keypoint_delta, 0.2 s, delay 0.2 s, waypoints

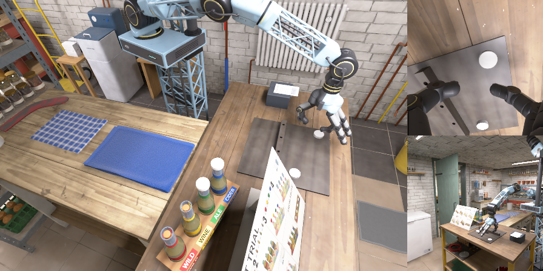R 407 700 655, -9 99 -7, 75 2 -66, 50, tips 0 -38 160, 30 125 156, 0 36 162, -30 125 157. Base. Camera 776, -6 74 67, 100 8 0

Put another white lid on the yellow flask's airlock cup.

R533516506496501494508499494t500500500i500500501m500501500r500500500 B500500500
